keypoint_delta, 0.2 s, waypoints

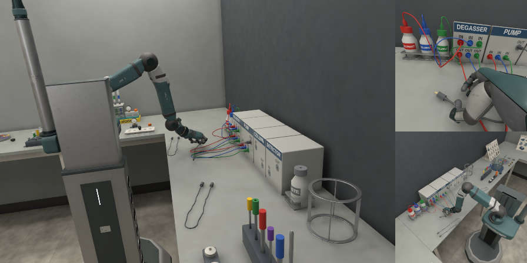R -36 565 1560, 13 82 56, 97 0 -23, 14, tips 18 27 106, 17 68 108, 6 44 74. Base. Camera 588, -2 30 95, 100 8 0

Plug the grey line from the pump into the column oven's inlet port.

R499501503501499499501499499t500500500i500500500m500500500 B500500500
